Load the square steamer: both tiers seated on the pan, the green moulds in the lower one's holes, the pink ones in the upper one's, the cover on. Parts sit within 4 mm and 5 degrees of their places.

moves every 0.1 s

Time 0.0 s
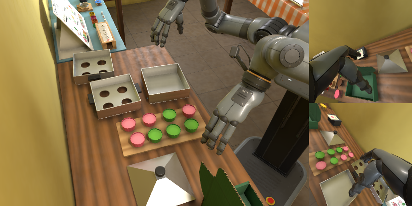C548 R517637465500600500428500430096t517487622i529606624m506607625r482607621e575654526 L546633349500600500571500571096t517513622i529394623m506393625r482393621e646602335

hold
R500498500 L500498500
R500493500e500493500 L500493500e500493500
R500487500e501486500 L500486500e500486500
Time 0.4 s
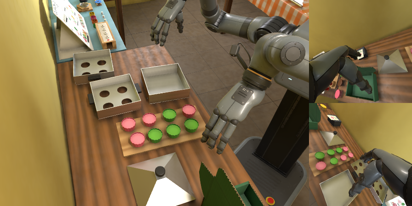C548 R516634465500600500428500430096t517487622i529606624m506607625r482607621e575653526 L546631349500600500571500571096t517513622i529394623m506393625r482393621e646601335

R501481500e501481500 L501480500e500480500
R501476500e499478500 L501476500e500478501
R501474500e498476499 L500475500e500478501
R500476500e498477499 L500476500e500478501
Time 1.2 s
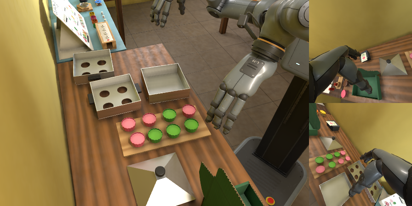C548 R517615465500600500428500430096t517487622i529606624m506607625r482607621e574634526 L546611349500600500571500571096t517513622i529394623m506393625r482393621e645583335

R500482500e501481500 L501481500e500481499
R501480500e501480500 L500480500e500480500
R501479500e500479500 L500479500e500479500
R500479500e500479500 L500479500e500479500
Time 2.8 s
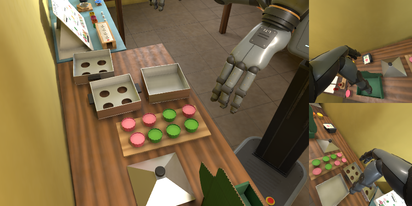C548 R513604467498600500427498432087t517495624i528597625m506599625r483598621e576619526 L546595349500600500571500571096t517513622i529394623m506393625r482393621e646564335

R473534518499505505500t500512500i499488500m500488500r501489500
R470539521499505506500t500510500i499488500m500488500r501488500
R469540521500505507500t500511500i499489500m500488500r501488500
R469540521500506507500t500513500i499489500m500488500r501488500
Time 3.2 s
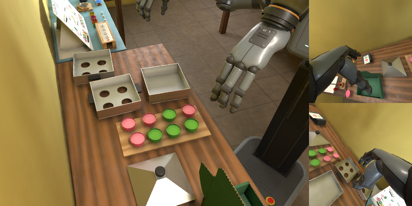C548 R501618475491600500423492437063t517506624i527585625m506586625r484586621e583628527 L546595349500600500571500571096t517513622i529394623m506393625r482393621e646564335

R469540521500506507500t500511500i499488500m500488500r501488500e516515500
R469541521500506507500t500510500i499488500m500488500r501488500e514514499
R469541522499506507500t500509500i499488500m500488500r501488500e511515496
R468540522499506507500t500509500i499494500m500495500r500495500
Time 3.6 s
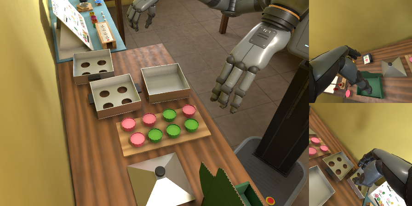C548 R486638486480598500418484445033t517520624i526569625m506570625r485570621e589634526 L546595349500600500571500571096t517513622i529394623m506393625r482393621e646564335

R468540521500506508500t500509500i500495500m500495500r500495500
R468540520500506508500t500504499i500496499m500498499
R469540521500506507500t501514496i499490497m500493498
R468540521499506507500t500501500i500499500m500499500
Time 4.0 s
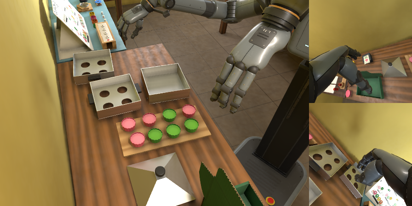C548 R472656495471596502416475452016t517531622i525562623m506565623r486567621e589640522 L546595349500600500571500571096t517513622i529394623m506393625r482393621e646564335

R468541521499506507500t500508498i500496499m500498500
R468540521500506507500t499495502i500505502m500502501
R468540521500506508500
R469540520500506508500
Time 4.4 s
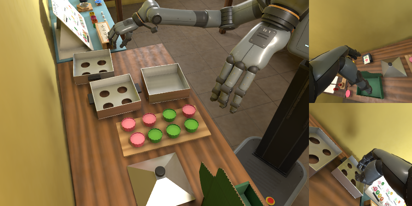C548 R457674504462592504415467460021t517528623i525565625m506566624r486566621e585644515 L546595349500600500571500571096t517513622i529394623m506393625r482393621e646564335

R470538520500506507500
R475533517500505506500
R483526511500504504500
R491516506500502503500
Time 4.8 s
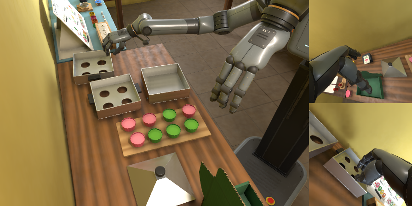C548 R448688510456590507415461465022t516527624i525566625m506566624r486566621e577645508 L546595349500600500571500571096t517513622i529394623m506393625r482393621e646564335

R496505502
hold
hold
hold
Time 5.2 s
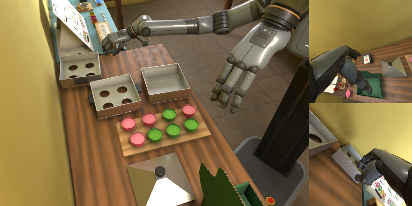C548 R448688510455589507415460465022t516527624i525566625m506566624r486566621e576645508 L546595349500600500571500571096t517513622i529394623m506393625r482393621e646564335

R500500500
B505500500
B518500500
B531500500
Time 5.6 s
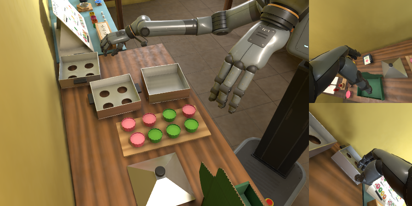C548 R445687508455589506415459465022t516527624i525566625m506566624r486566621e574645505 L544594347500600499571501571096t517513622i529394623m506393625r482393621e643564333

B536500501
B531500501
B517500501
hold
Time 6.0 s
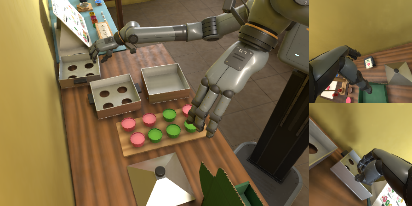C548 R434689497456590507415461465022t516527624i525566625m506566624r486566621e565645496 L532597335501600501571498571096t517513622i529394623m506393625r482393621e635564324

hold
hold
hold
hold
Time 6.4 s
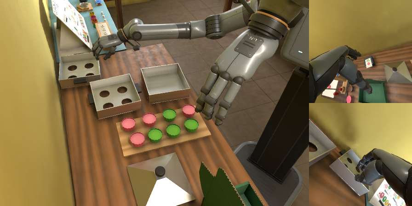C548 R437688500455589506415460465022t516527624i525566625m506566624r486566621e566645497 L536594339500600499571501571096t517513622i529394623m506393625r482393621e635564324

hold
hold
hold
hold
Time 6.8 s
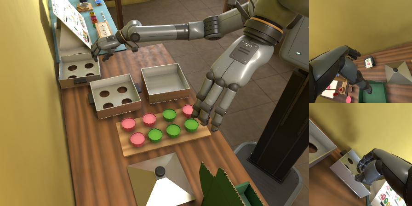C548 R437688499455589506415460465022t516527624i525566625m506566624r486566621e565645497 L535595338500600500571500571096t517513622i529394623m506393625r482393621e635564324

R494504509
R485512515500501500500
R488521512
R496528505
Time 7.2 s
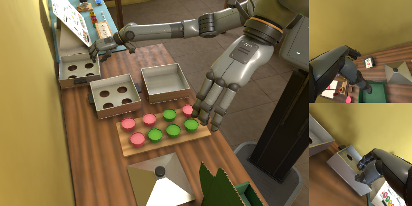C548 R432695504455589507415460466022t516527624i525566625m506566624r486566621e560641495 L535595338500600500571500571096t517513622i529394623m506393625r482393621e635564324

R500528502
R501522501
R501513500
hold
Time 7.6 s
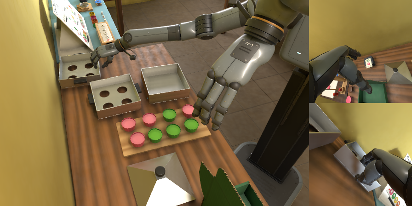C548 R433703504455589507415460466022t516527624i525566625m506566624r486566621e555641490 L535595338500600500571500571096t517513622i529394623m506393625r482393621e635564324

hold
R500500500
L501500500
hold
hold
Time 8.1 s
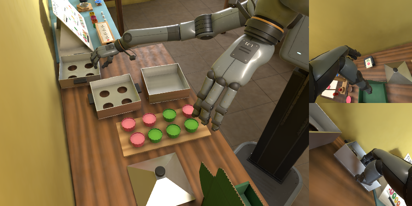C548 R433703504455589507415460466022t516527624i525566625m506566624r486566621e555641490 L535595338500600500571500571096t517513622i529394623m506393625r482393621e635564324

hold
hold
R500499499
hold
hold
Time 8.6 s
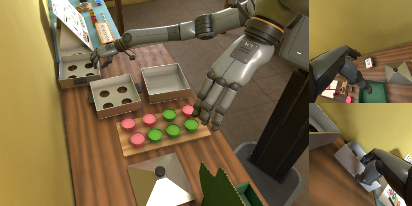C548 R432703504455589507415460466022t516527624i525566625m506566624r486566621e555641490 L535595338500600500571500571096t517513622i529394623m506393625r482393621e635564324

hold
Rt500506500i499493500m500495500r500494500
R500501500
Rt500506500i499493499m500495500r501494500
Rt500505500i499493499m500495500r501494500
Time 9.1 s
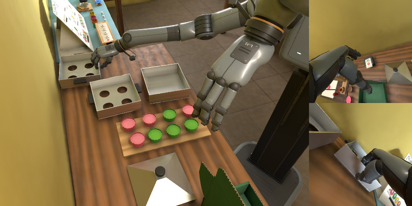C548 R432703504455589507415460466010t517533624i525559625m506561624r486560621e555641490 L535595338500600500571500571096t517513622i529394623m506393625r482393621e635564324

Rt500505500i499494500m500495500r501494500
Rt500505500m500495500r501494500
Rt500505500i500501500m500495500r501494500
R501500501t500501499m500495500
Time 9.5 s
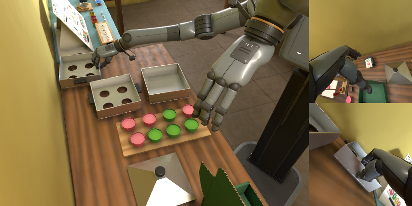C548 R432703504455589507415460466003t516536624i524557625m506555625r487554622e555640490 L535595338500600500571500571096t517513622i529394623m506393625r482393621e635564324

Rt500503499i500499499m500497500
Rt502515495i499488497m500498498r500495498
Rt504528488i498482493m500495496r501494497
R500499500t505536482i498478490m500492494r501492496
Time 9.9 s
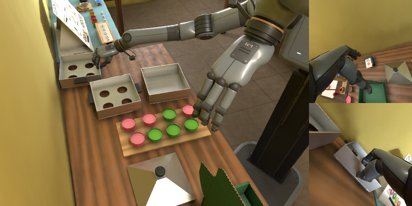C548 R432703504456589507415460466000t516538624i524553625m506553624r487552622e555640490 L535595338500600500571500571096t517513622i529394623m506393625r482393621e635564324

R500493500i498480491m500493496
R500484499r501494497
R500474499t506534483
R502469499
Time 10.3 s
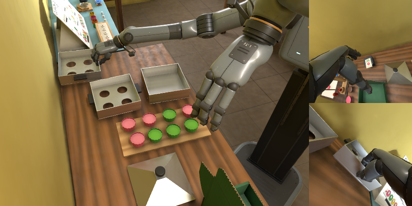C548 R432696504456590507415461466000t516538623i524553625m506553623r487553622e557641493 L535595338501600500571500571096t517513622i529394623m506393625r482393621e635564324

R502470500
R501477500
R500488500
hold
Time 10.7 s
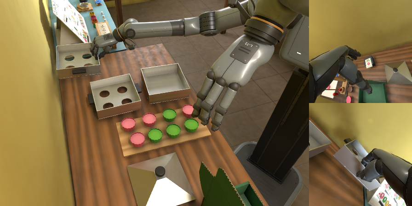C548 R433689504456590507415461466000t516538623i524553625m506553623r487553622e560641497 L535595338500600500571500571096t517513622i529394623m506393625r482393621e635564324

hold
hold
hold
hold
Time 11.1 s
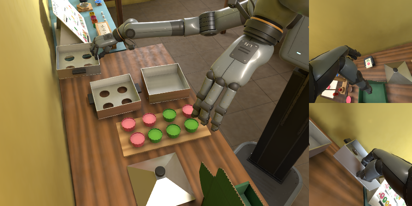C548 R432689504456590507415461466000t516538623i524553625m506553623r487553622e560640497 L535595338500600500571500571096t517513622i529394623m506393625r482393621e635564324

R501498499
R501498499
hold
R501498500
hold
Rm500494497r501492496
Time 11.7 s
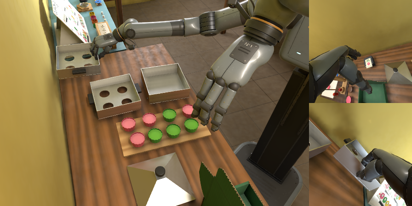C548 R433689504456590507415461466000t516538623i524553625m506553623r487553622e560641497 L535595338500600500571500571096t517513622i529394623m506393625r482393621e635564324

R504494502499498501500
R511488506499494501500
R521482512500490501500
R529479516500485501500
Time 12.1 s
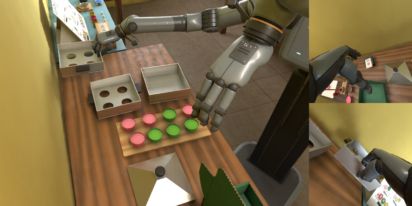C548 R437685506456590503418461459000t516538623i524553625m506553623r487553621e564638503 L535595338501600500571500571096t517513622i529394623m506393625r482393621e635564324

R533478517500482501500
R534480514500481501500
R533484511500481500500
R531487507500480500500
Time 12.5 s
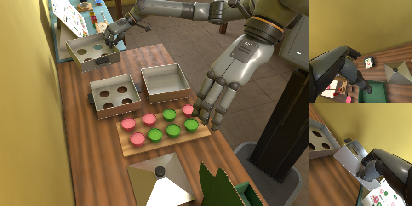C548 R451677513456590492432461438000t516538623i524553625m506553623r487553621e572635511 L535595338500600500571500571096t517513622i529394623m506393625r482393621e635564324

R531491503500480500500
R531494500499481500500
R530496498499481500500
R529498496499481500500
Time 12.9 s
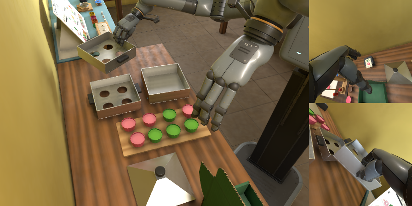C548 R464674513460590481452462421000t516538623i524553625m506553623r487552621e575633514 L535595338500600500571500571096t517513622i529394623m506393625r482393621e635564324

R529499495500481500500
R529501494500481499500
R529501492499480499500
R528501490499480499500t507534483m500495498
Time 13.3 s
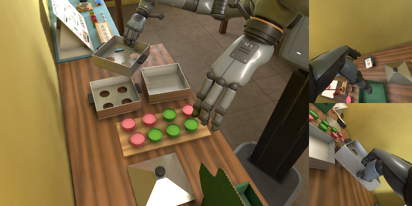C548 R474674510467590473472463411000t516538623i524553625m506553623r487553621e575632515 L535595338500600500571500571096t517513622i529394623m506393625r482393621e635564324

R527503487499481500500
R527504485500481500500
R527506482500481499500
R526507480499481499500
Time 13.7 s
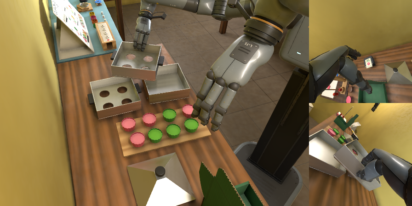C548 R488676503477591465501464407000t516538623i524553625m506553624r487553621e577633515 L535595338500600500571500571096t517513622i529394623m506393625r482393621e635564324

R525508477499481499500
R523509474499481499500e501502499
R520509476499484499500
R516507481499488499500
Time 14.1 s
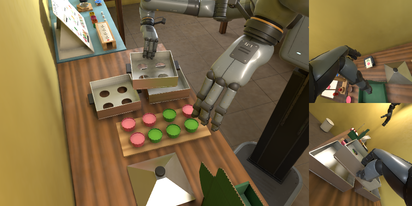C548 R497681493488591461526464410000t516538624i524553625m506553624r487553621e578634515 L535595338500600500571500571096t517513622i529394623m506393625r482393621e635564324

R510504487499492499500
hold
R501499499
hold
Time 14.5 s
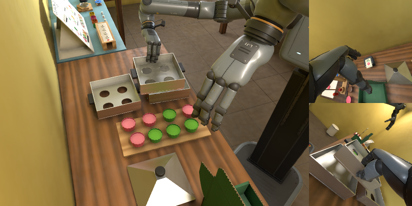C548 R500682490491591460532464412000t516538624i524553625m506553624r487553621e578635514 L535595338500600500571500571096t517513622i529394623m506393625r482393621e635564324

hold
hold
hold
R507498506500500501500
R514498513501500502500
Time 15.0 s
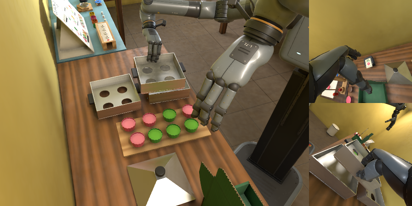C548 R502682492490591461532465412000t516539623i524553625m506553624r487552621e579635515 L535595338500600500571500571096t517513622i529394623m506393625r482393621e635564324

R518497517501499503500
R518498516501499503500
R513502511501500502500
R506506505
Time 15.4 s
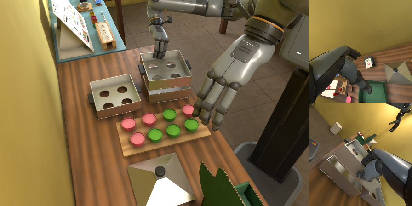C548 R508682498487592463534469411000t516539623i524553625m506553624r487553621e586635518 L535595338500600500571500571096t517513622i529394623m506393625r482393621e635564324

R502508502
R501508500
R502505499
R503503498
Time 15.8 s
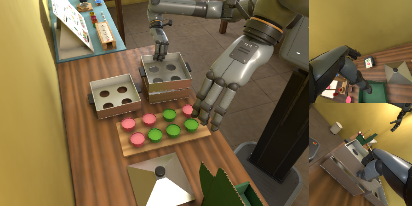C548 R508686498487592463534469411000t516539623i524553625m506553624r487553621e587636517 L535595338500600500571500571096t517513622i529394623m506393625r482393621e635564324

R503503499499499499500
R501506500498499497500
R498508501497500496500
R497509501496500495500
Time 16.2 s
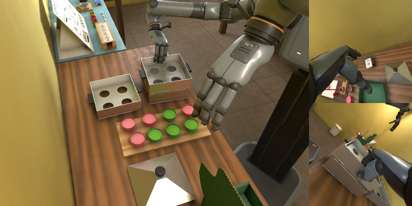C548 R508689498491592461533465412000t516539623i524553625m506553624r487552621e584637516 L535595338500600500571500571096t517513622i529394623m506393625r482393621e635564324

R498505501t506533483i498480490m500496498
hold
hold
hold
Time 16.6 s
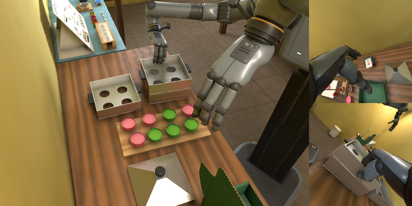C548 R508690498493591460532464413000t516539623i524553625m506553624r487552621e582637515 L535595338500600500571500571096t517513622i529394623m506393625r482393621e635564324

hold
R500500501
hold
hold
hold
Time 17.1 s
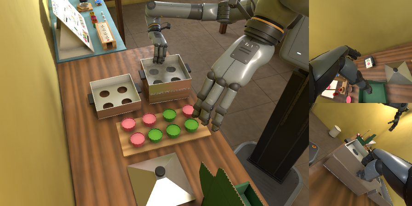C548 R508690498493591460532464413000t516539623i524553625m506553624r487552621e582637515 L535595338500600500571500571096t517513622i529394623m506393625r482393621e635564324

R501501500500500500500t503517494i499490496m500498499r500496498
R501500500t500499500i500499500m500499500r500499500
Ri500501500m500501500r500501500
Rt500499500i500501500m500502500r500502500
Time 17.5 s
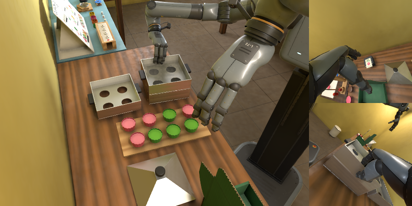C548 R508690498493591460532464412001t516536624i524555625m506554624r487554622e582637515 L535595338500600500571500571096t517513622i529394623m506393625r482393621e635564324

Rt500499500i500502500m500503500r500502500
Rt500498500i500502500m500503500r500503500
Rt501492499i501510499m500508500r499508499
Rt501490499i501511499m500509500
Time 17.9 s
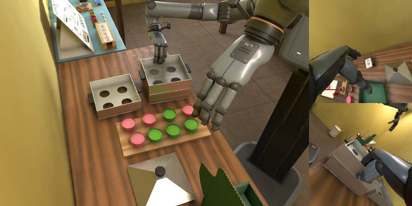C548 R508690498493591460532464412011t517532623i525560625m506560624r486559621e582637515 L535595338500600500571500571096t517513622i529394623m506393625r482393621e635564324

Rt501493500r499508500
Ri500504500m500504500r499506500
R500498500
R500490500
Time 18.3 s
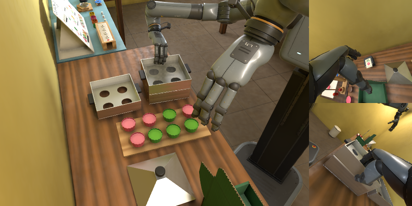C548 R508689498493591460532464413023t517527624i525566624m506566624r486566621e582637515 L535595338500600500571500571096t517513622i529394623m506393625r482393621e635564324

R500479500e504491508
R501470500e505481514
R501467500e505479514
R500471500e504485509
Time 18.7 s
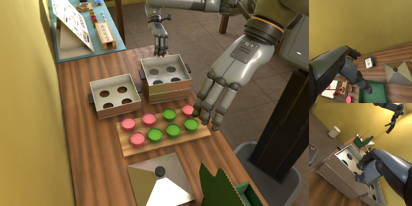C548 R508678498493591460532464412022t517527624i525566624m506566624r486567621e584630520 L535595338500600500571500571096t517513622i529394623m506393625r482393621e635564324

R500479500
R500489500
R500497500
hold
hold
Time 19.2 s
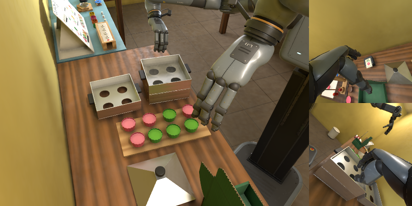C548 R508673498493591460532464412022t517527624i525566624m506566624r486567621e585628521 L535595338500600500571500571096t517513622i529394623m506393625r482393621e635564324

Rt500499500i500502501m500501501
Rt499491502i501512503m500507502r500495498
Rt499477502i502524503m500520503r501480485
Rt500467500i503534499m500531502r502474467
Rt501469497m500533499r501480455
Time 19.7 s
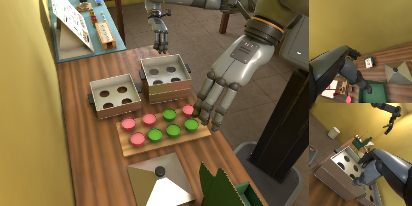C548 R508673498493591460532464413063t516507626i527590628m506584627r487548606e585628521 L535595338500600500571500571096t517513622i529394623m506393625r482393621e635564324

Rt501480496i502516496m500523497r500492462
hold
Rr500500492
Rr500500497
